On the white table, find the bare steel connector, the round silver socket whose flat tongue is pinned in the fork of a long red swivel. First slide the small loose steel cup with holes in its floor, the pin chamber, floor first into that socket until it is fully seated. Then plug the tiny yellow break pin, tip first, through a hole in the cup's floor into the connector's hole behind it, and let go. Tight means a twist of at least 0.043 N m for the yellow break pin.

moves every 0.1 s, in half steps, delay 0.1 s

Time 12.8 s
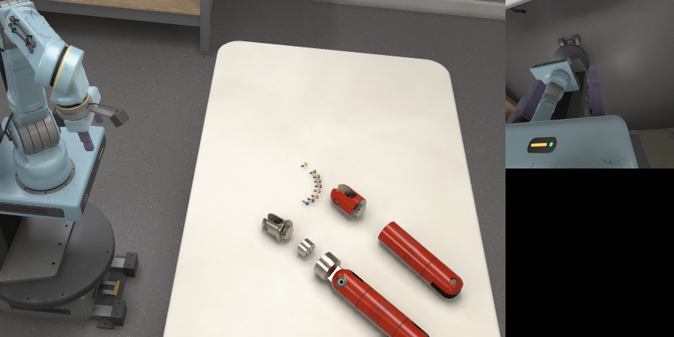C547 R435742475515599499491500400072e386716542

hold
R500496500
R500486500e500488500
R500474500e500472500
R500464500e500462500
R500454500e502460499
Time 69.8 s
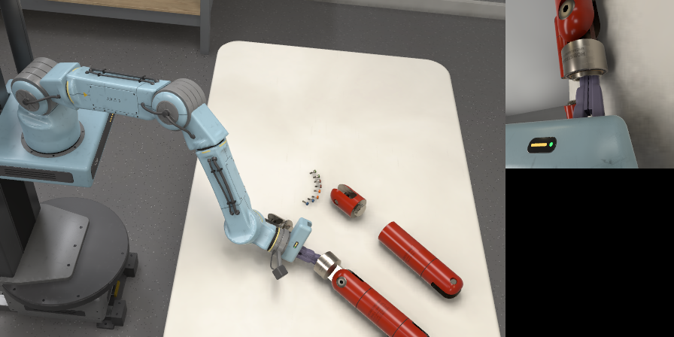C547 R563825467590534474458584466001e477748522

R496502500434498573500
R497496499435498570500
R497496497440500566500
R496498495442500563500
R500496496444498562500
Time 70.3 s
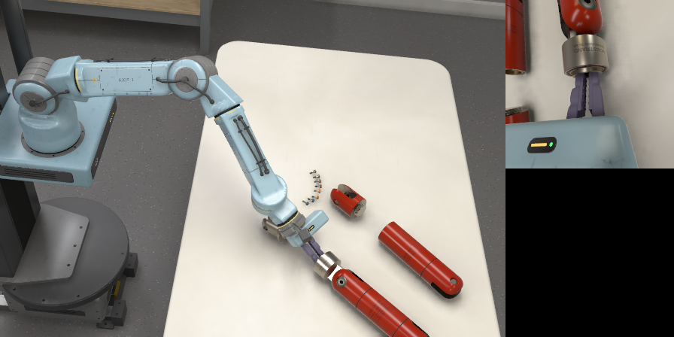C547 R562825468560560447426515434005e483748543

R502496495447498558500e510536509
R502498495457498547500
R504500498472500530500
R500498496483500516500
R501500497
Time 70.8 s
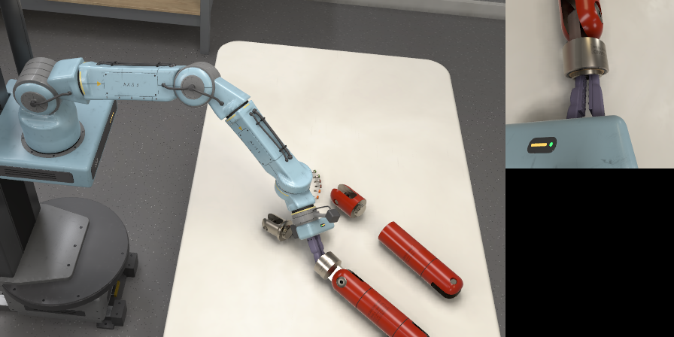C547 R562824466533554423436453439005e485757546

hold
hold
hold
hold
R500500500500502500504
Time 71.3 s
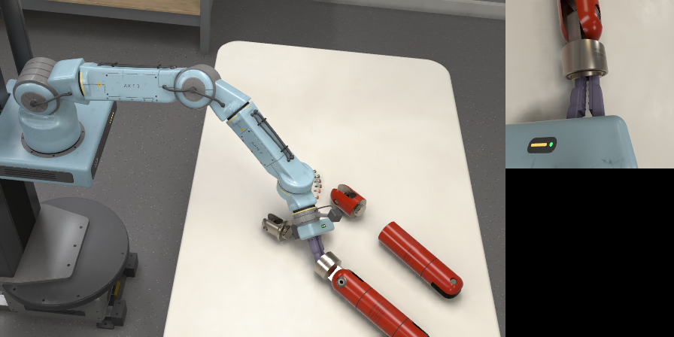C547 R562824466532553421437450440005e486758546

hold
R501500497499500498500
R503500497498498496500
R506500493497496497500
R506500493497498497500
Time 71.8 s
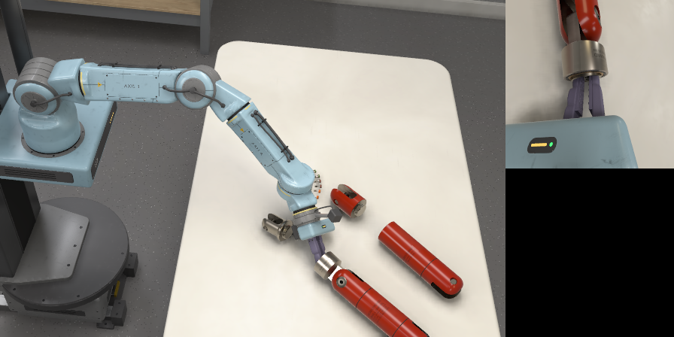C547 R563824466533552421436450441009e486758546

hold
R503502497500498500495
hold
hold
hold
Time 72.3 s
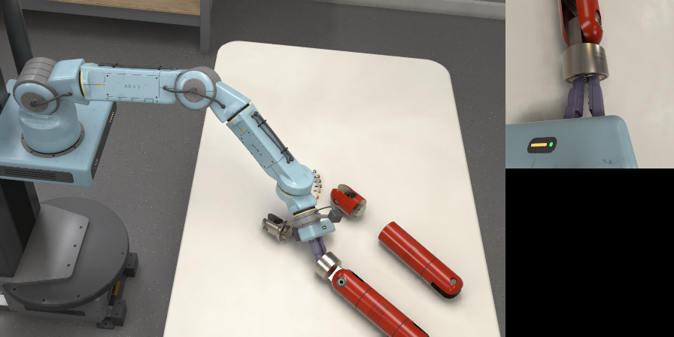C547 R563824465535551421437450440008e486759546

hold
hold
R501502497517502479504
R502504499536502458500
R502504499548502446500
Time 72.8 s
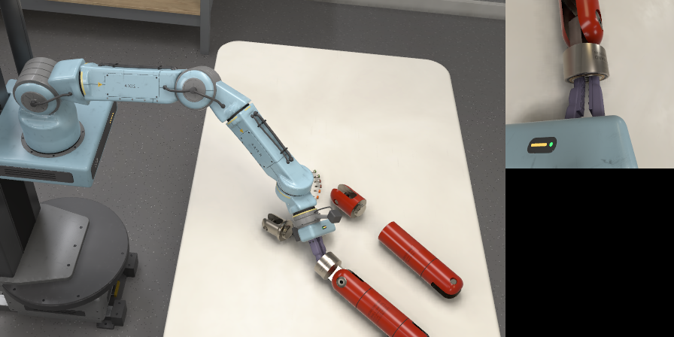C547 R564824465537552423434457438007e486758546

R503506501553504442500
R503506501558504437500
R503506501559504435500
R503504503560502434500e490492458
R503504503561502431500
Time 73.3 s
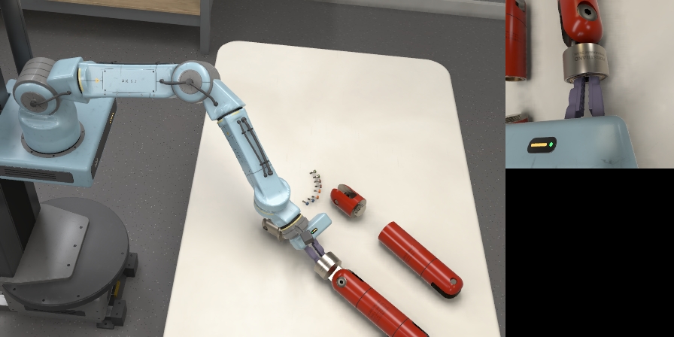C547 R564825465567555450428531437007e484753544

R504502500560504434500
R504502500552504444500
R504500498539502459500
R502500499525500473500
R502500499514502483510
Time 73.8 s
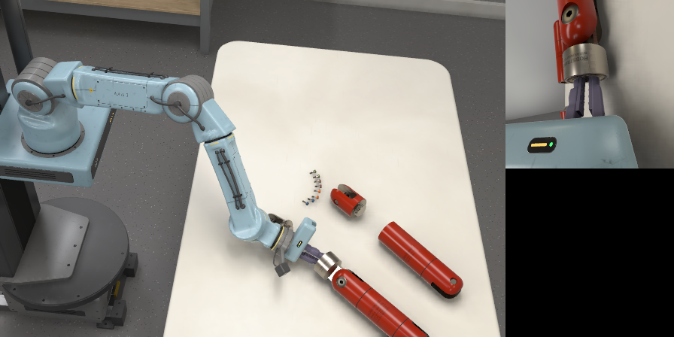C547 R565825466589532469458584466007e480753527

R500500500507506490500
R498502501501506497500
R495500504500502500500
R496500506500498500497
R497498503500496500497
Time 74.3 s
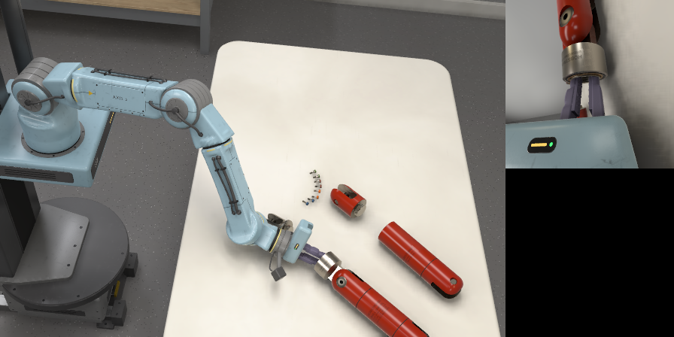C547 R564825466592525469467591475012e480754526

R497498503501498502500
R497500503498498505500
R495498504486496517497
R495498504469496538500
R497500503451496557503
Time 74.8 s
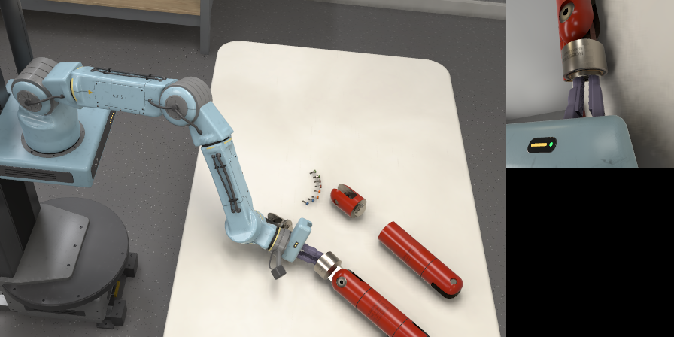C547 R563825467591529470462588471005e480752527

R496502502439496571500
R496500500435496575500
R497498497440498566500
R497498497445500559500
R498496496447498558500
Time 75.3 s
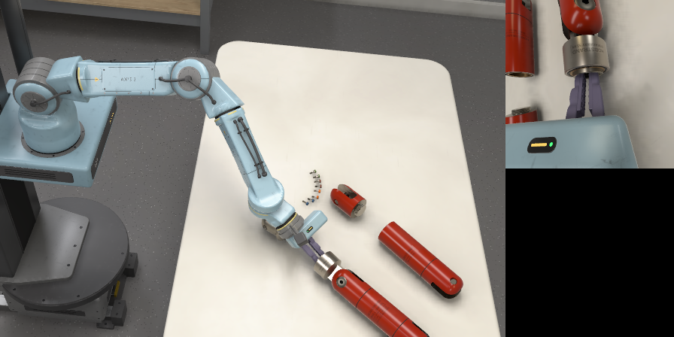C547 R563825468565557450428525436006e484751546

R500496496445498559500
R499496494445498555500e507528501
R501498497458498543500
R503500497473500527500
R500500496486500513500
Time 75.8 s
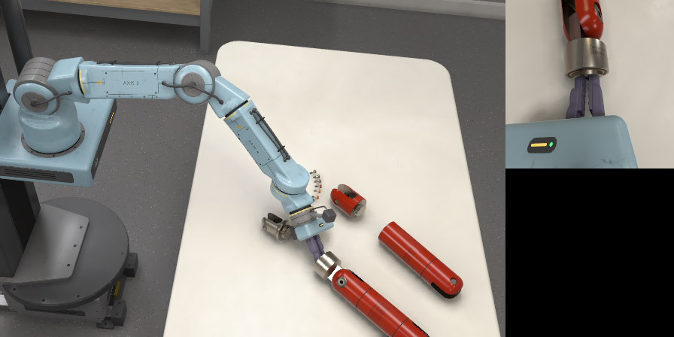C547 R563824467538552424434457438006e485756547

R499502498
hold
R502500499
hold
hold
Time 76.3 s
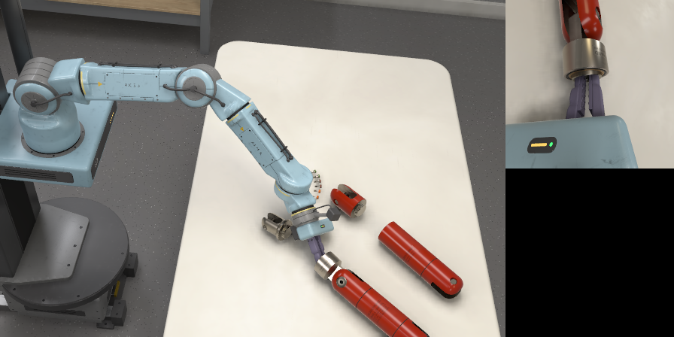C547 R563824466535550420437450441006e486758547

hold
R499500498500500500503
R499498498503502501500
R501498497500502500500
R505498496497500499500
R505500496497498499500
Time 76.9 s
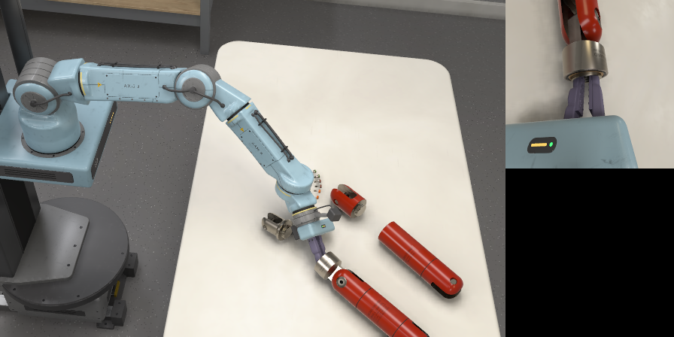C547 R563824466534550420436450441008e486758546

R504500494499498498500
R505500496499498498500
R503500497499500498495
hold
hold
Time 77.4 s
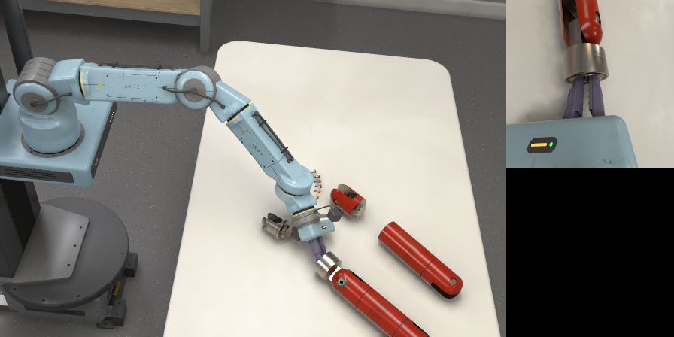C547 R563824465535549420436450441008e486759546

hold
hold
R501500497500500500504
hold
hold
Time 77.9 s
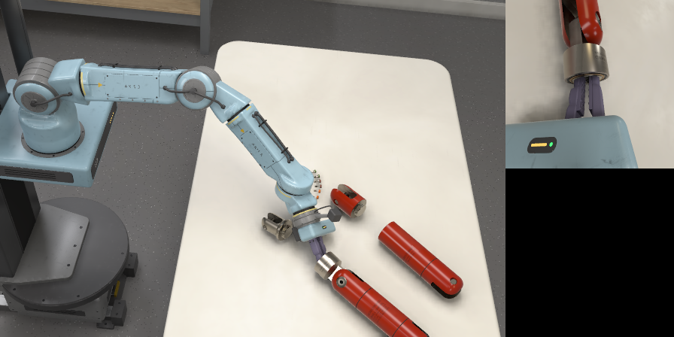C547 R564824465535549420436450441007e486759546

hold
hold
R501502497517500479500
R502504499536502458500
R502504499545502449500
R502506499548502446500
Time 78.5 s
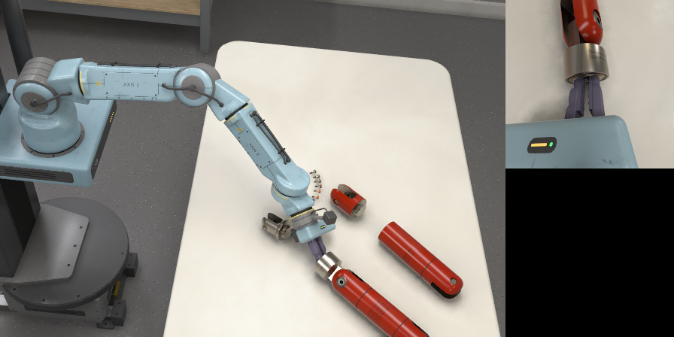C547 R564824465543553427429469436007e485756546

R503506501551504442500e507516516
R503506501554504439500
R503504501557502436500
R504504500560504434500
R504502500562504433500
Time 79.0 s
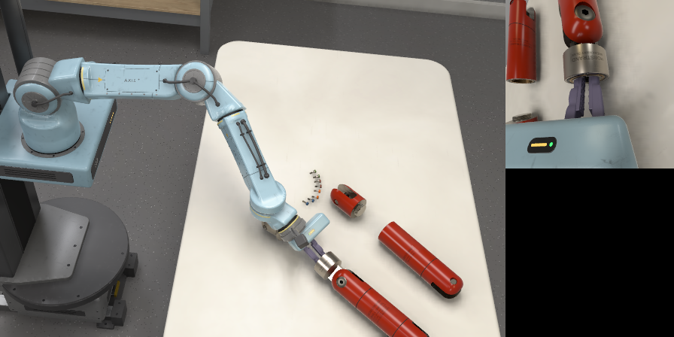C547 R564825466572550452431542441007e486757547

R504502500552502440500
R504500500543502453500
R502500499530502469500
R502500499520502480510
R502500499509502490500
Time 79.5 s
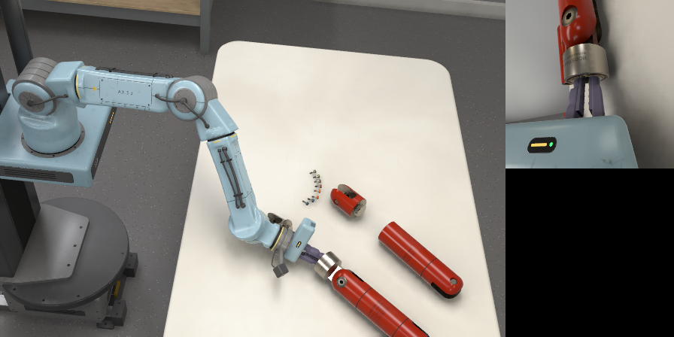C547 R565825466590529467461587470007e483756533

R501500502503500497500
R497500503502498499500
R496498506502496499497
R496498506501496502497
R496500506501498502497
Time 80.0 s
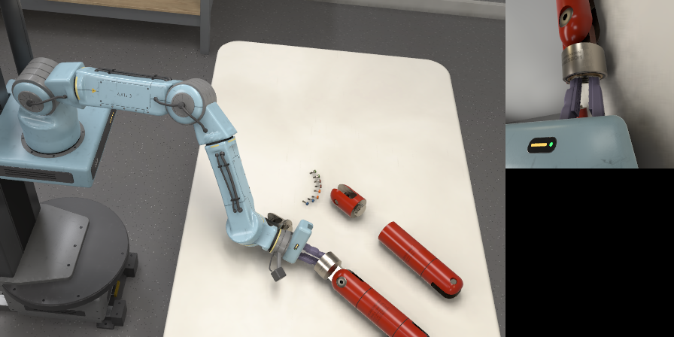C547 R564825466592525469467591476012e482756531

R497500503497498503500
R497498503491496510500
R497500503474496531506
R496500502457496552500
R496500502449496562500
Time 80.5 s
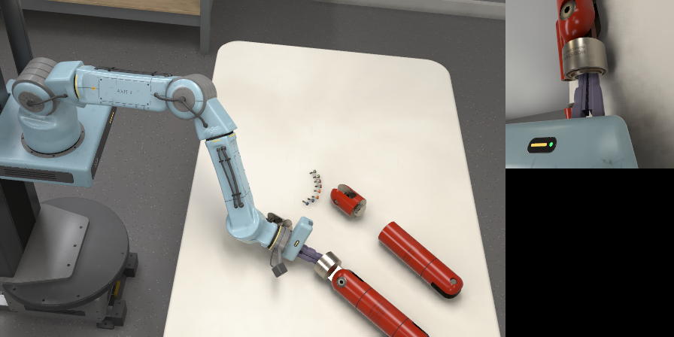C547 R563825467589533470458584467001e483754535

R495500498445498564500
R495500498446498561500
R497498499450498555500e499486518
R498498496455498551500
R498498496455498551500
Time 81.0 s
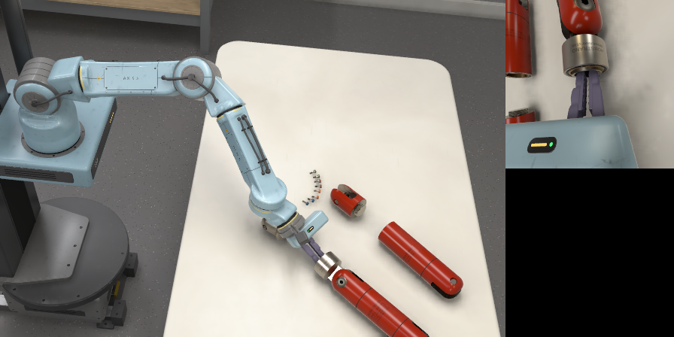C547 R563825468566557451428530438005e485753548

R499496498451498552500e495494478
R500494496451498552500
R500498496458500545500
R500500496469500533500
R501500497480498520500
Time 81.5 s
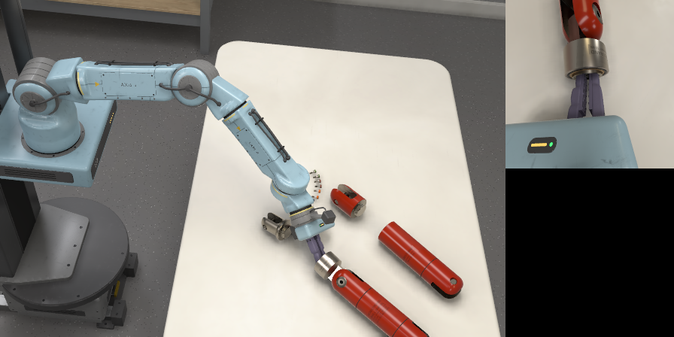C547 R563824466538554425432461438005e484754543

R500500496
R499500498498500501505
hold
R500500500
hold
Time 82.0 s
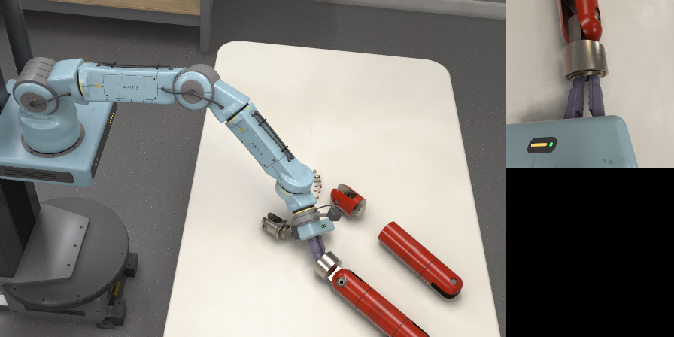C547 R563824466534551421436450441009e485757544

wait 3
R501500497499500498500
R503500497497500499500
R505500496497498499500
R506500493497498497500
hold
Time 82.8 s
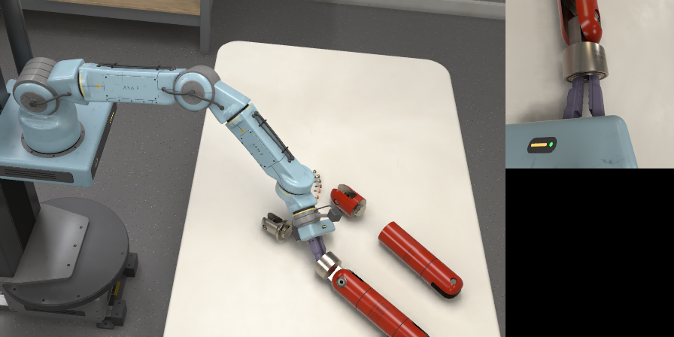C547 R563824465534549420436450442009e485758544

R503500497500500500495
R503500497
hold
hold
hold
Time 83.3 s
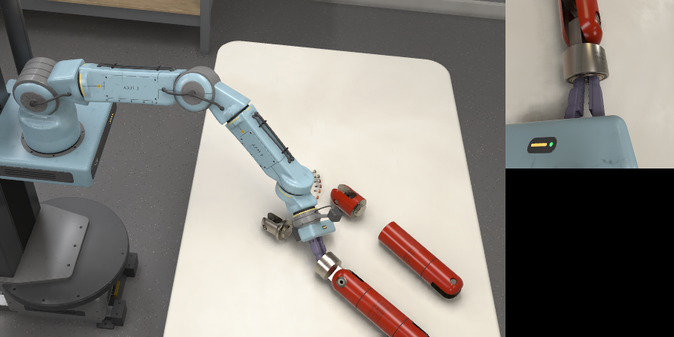C547 R564824465535549420436450442008e486758544

hold
R501502497517500479504
R501502497536502458500
R502504499542502451500
R502504499541502454500
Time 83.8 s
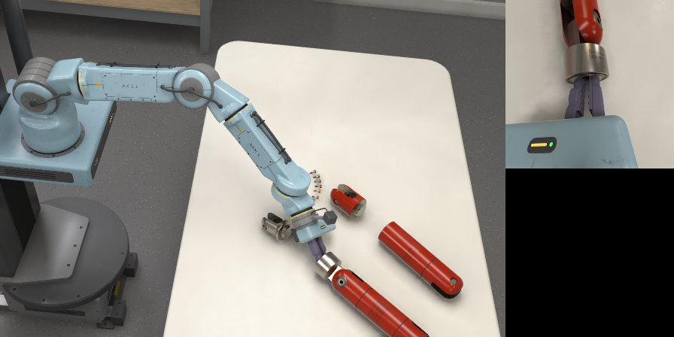C547 R564824465542553427430468437007e485755544

R502506499541504454500e510526537
R502506499543504453500e511538535
R503504501544502450500
R503504501543502453500
R504504500548504446500
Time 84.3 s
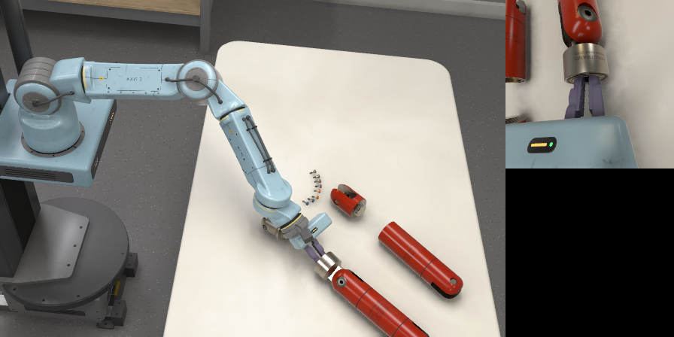C547 R564825465566553447427527437007e487760551

R504502500557504436500
R504502500556502438500
R504500498545502449500
R502500499534502463500
R502500499524502474510
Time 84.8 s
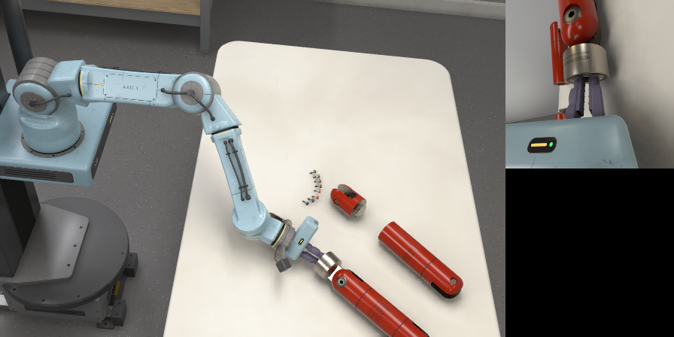C547 R565825466588532466456583465007e485759540

R502500499513502485500
R500500500
R497500503
R496500506501496502497
R496498506503496501497
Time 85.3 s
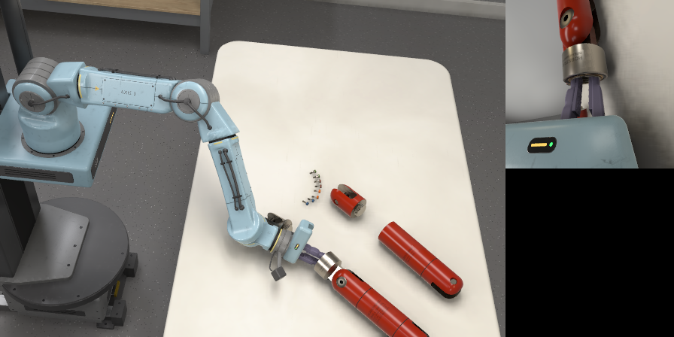C547 R564825466591525468467591476012e484760536

R497500503503498501497
R497500503499498503500
R496498502496496506500
R497500503482496523506
R496500502463496545500
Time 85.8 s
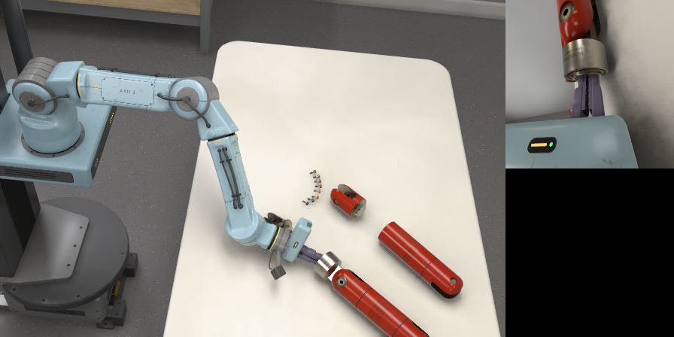C547 R564825467592527471465590474002e484758536

R497500503451496557500
R496500500447496563500
R496500500447498563500e504488538
R497498497450498555500e496474511
R498498496456498550500e491468489
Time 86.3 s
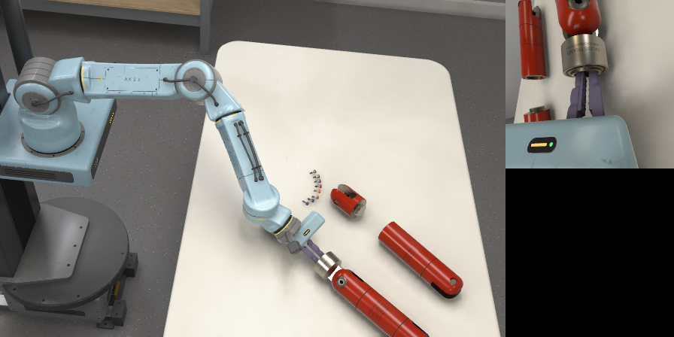C547 R563825468571555456431543442005e486756549

R498498496459498546500
R499494498457498547500e490478467
R498496496454498549500
R498498496450498555500
R499498498458498545500
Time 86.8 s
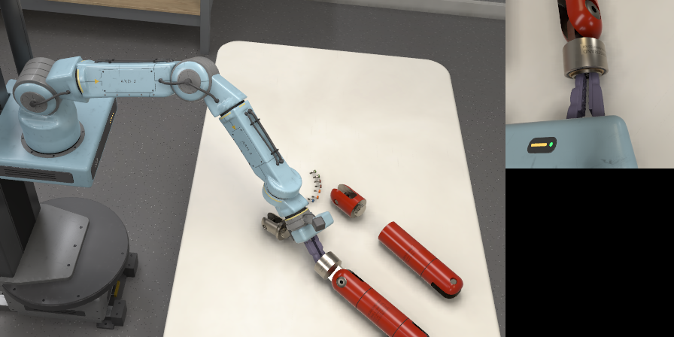C547 R563824467546558433427483434005e484751544

R500498496472500530500
R501500497483500516500
R500500496493500505504
hold
hold
